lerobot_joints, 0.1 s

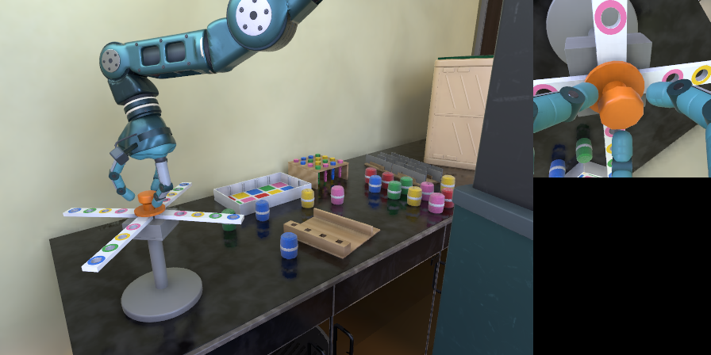R joints -56 43 42 10 -108 25, 361 426 239, 22 14 -97, 81 52 26, 45, tips 0 -31 152, 27 16 152, -27 16 152. Torso joints 827. Base. Camera -312 374 475, 91 -26 -32, -29 -96 -4
{"j1.pos": -56.1, "j2.pos": 43.1, "j3.pos": 42.3, "j4.pos": 10.2, "j5.pos": -108.2, "j6.pos": 24.5, "grip.pos": 31, "thumb_x.pos": 0.0, "thumb_y.pos": -30.8, "thumb_z.pos": 152.1, "index_x.pos": 27.0, "index_y.pos": 15.6, "index_z.pos": 152.3, "middle_x.pos": -26.9, "middle_y.pos": 15.5, "middle_z.pos": 152.4, "t1.pos": 827.2, "forward.pos": 0.0, "left.pos": 0.0, "turn_left.pos": 0.0}

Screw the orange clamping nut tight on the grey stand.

{"j1.pos": -56.6, "j2.pos": 43.7, "j3.pos": 41.0, "j4.pos": -2.2, "j5.pos": -109.6, "j6.pos": -5.5, "grip.pos": 30, "thumb_x.pos": 0.0, "thumb_y.pos": -30.6, "thumb_z.pos": 152.1, "index_x.pos": 26.6, "index_y.pos": 15.2, "index_z.pos": 152.2, "middle_x.pos": -26.3, "middle_y.pos": 15.1, "middle_z.pos": 152.3, "t1.pos": 827.2, "forward.pos": 0.0, "left.pos": 0.0, "turn_left.pos": 0.0}
